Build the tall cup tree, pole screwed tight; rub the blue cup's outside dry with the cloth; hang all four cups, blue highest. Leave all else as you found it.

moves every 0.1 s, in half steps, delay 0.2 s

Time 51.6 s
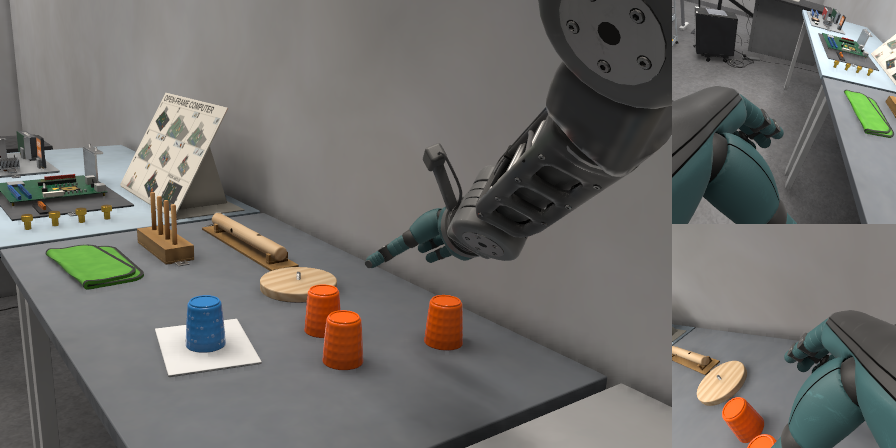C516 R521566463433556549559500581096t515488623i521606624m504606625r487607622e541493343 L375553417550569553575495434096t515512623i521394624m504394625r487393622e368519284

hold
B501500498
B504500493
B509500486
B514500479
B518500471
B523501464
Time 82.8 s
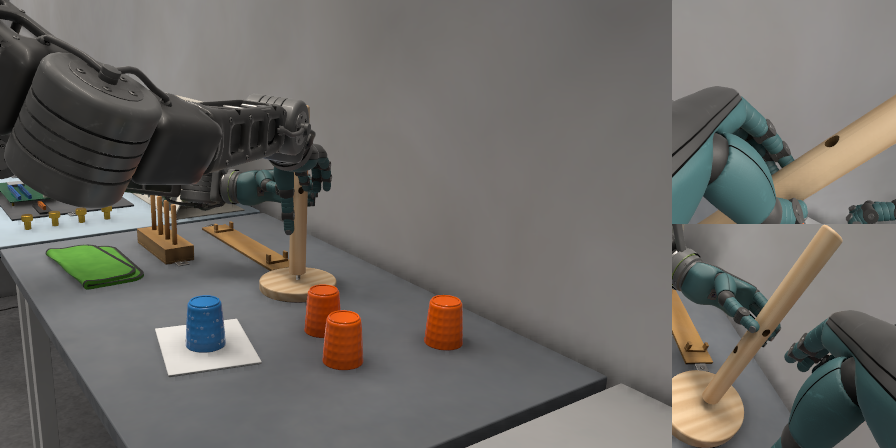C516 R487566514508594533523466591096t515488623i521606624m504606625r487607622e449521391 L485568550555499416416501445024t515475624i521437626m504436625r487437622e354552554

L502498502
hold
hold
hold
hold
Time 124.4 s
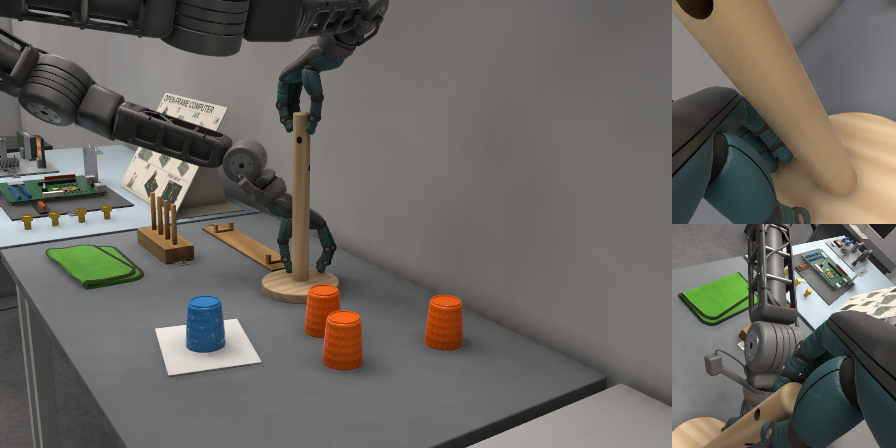C516 R486539547501600498420502560025t516527625i521567626m504567626r487565622e461494461 L487607559503599490401502490042t515481625i521424626m504425625r487424622e376529563

R496504496500504500500t502525490i500487495m500495497
R496502498500522500500t503529488i499483495m500492497
R496502498500548500500t503528489i499482495m501491497r500499500 Lm499493504
R494502498500572500500r500498500 Lt503500501
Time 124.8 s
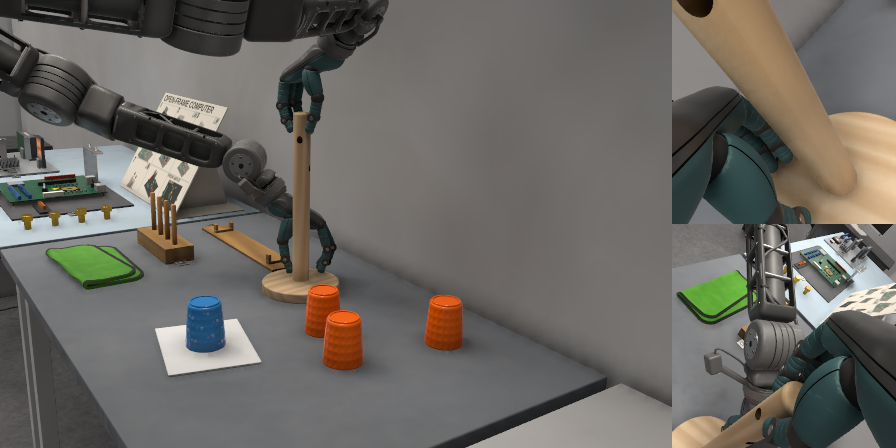C516 R486539547501600498424502565022t516531624i522566625m504568625r487563622e461495459 L487607559503599490401502490042t516481624i521424626m504425625r487424622e376529563

R494502496502588500500t503528489
R496500498502594500500m500491497 Lm499493504
R496500498502594502500 Lt502501500
R494500498502594502500 Lt501502500
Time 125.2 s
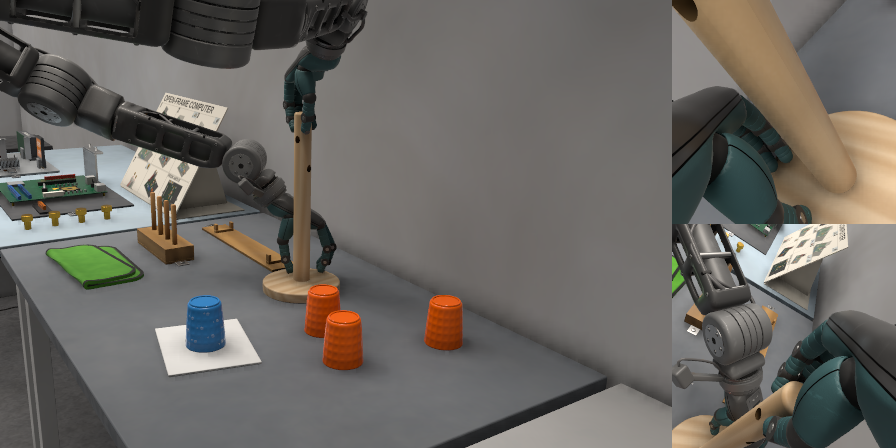C516 R486539547500600497471503596021t516531624i522566625m504568625r487561622e466497442 L487607559503599490401502489041t517480625i521424626m504424625r487424622e376529563

R494500496502594502500
R494500498502594502500
R494500498500594502500 Lt500502501
R496500498500596502500 Lt499502501m500493505
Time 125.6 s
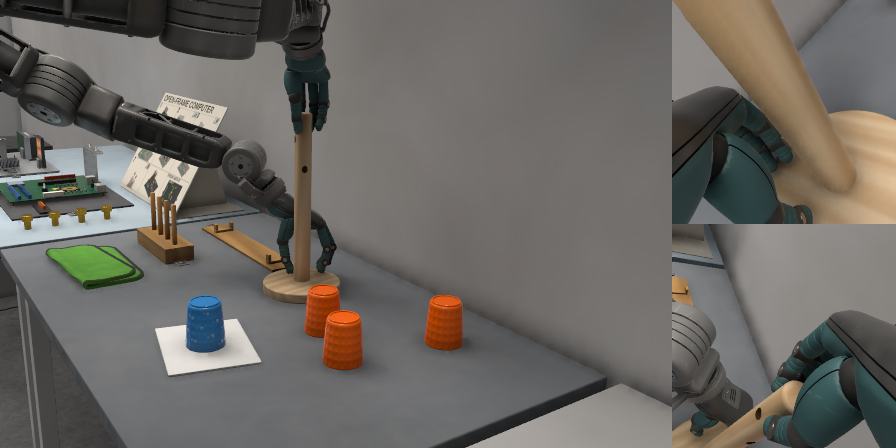C516 R485539547498600498536502593021t516531624i522566626m504568625r487561622e467494435 L487607559503599490401502489041t517481624i521424626m504425625r487424622e376529563

R496500498500596500500
R496500496500596500500 Lt498502500m500492504
R496502496500596502500 Lm500492504
R496502496500596502500 Lt497502500
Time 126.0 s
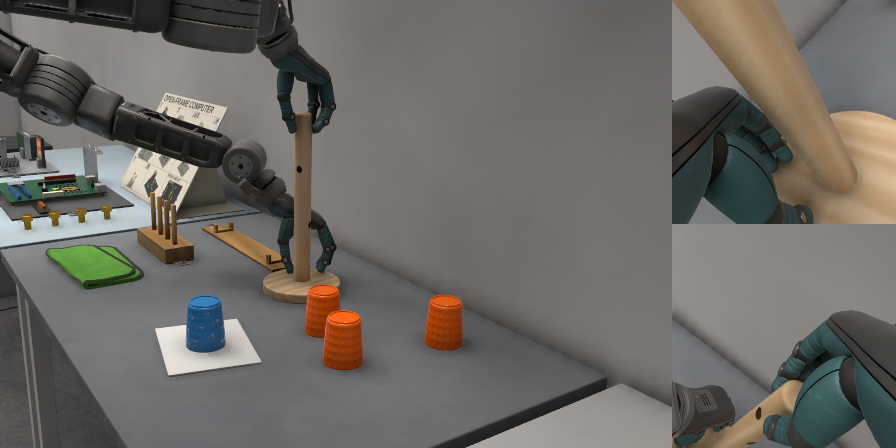C516 R485539547498600500586502551021t516532624i522567626m504568625r487561622e466494443 L487607559503599490401502489041t517481625i521424626m504425625r487424622e376529563

R496502496500596502500 Lt497503500
R496502496498596502500 Lt496502500
R496502496498596502500 Lm500491504
R494502496498596502500 Lm500491505
